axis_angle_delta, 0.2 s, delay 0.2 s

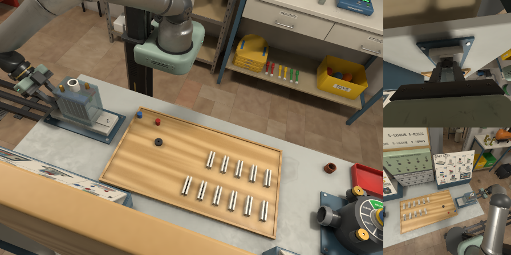R -227 -456 56, 69 -3 -73, 4 100 -1, 27. Base. Camera 296 -895 757, -7 59 -81, 95 28 13

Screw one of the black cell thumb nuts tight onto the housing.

position: 0.1 0.0 0.0; rotation: 0.00 0.00 -1.00 41.8; gripper: 0.0
base: 0.0 0.0 0.0
